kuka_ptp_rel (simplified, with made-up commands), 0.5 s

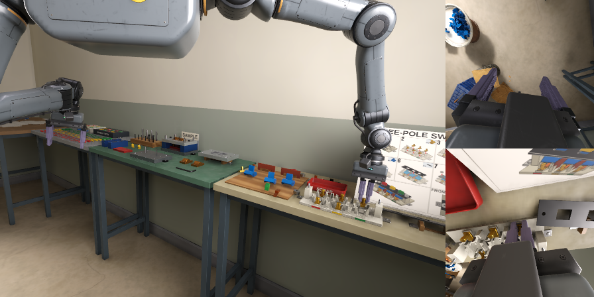R joints 1 87 -64 67 -32 19 112, 146 -725 30, -5 4 -100, -57 -82 0, 10. L joints -23 15 3 129 14 -100 12, 314 358 140, 10 20 -97, 38 -91 -15, 94. Torso joints 572. Base. Camera -573 -210 334, 98 -4 -21, -3 -100 5

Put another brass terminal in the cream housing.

R: PTP_REL {A1 -2.76, A2 1.82, A3 -1.05, A4 3.66, A5 7.25, A6 -2.14, A7 3.83}
R: GRIP(0.0)
L: PTP_REL {A1 0.06, A2 -0.01, A3 0.03, A4 -0.04, A5 0.00, A6 -0.01, A7 -0.03}
